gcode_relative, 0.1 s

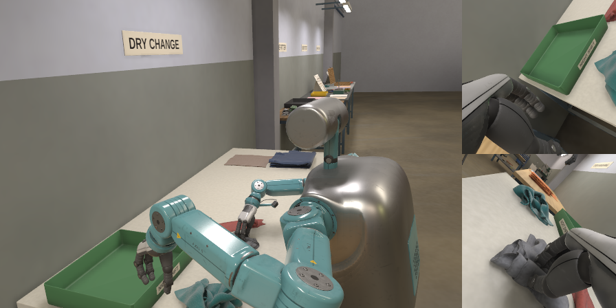R 482 -182 824, 2 26 -97, 5 96 26, 5, tips 15 44 124, 21 64 125, 4 63 125. L 348 450 1060, -1 0 -100, -98 21 1, 50, tips 15 -15 125, 21 -79 125, 4 -79 125. Base. Camera -170 957 1539, 50 -82 -26, -86 -51 -5

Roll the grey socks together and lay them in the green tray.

T1 G91 G1 X0.2 Y1.1 Z5.5 A-2.2 B-0.1 C0.0 S0.0
T2 G91 G1 X0.0 Y0.0 Z0.0 A0.0 B0.0 C0.0 S50.0
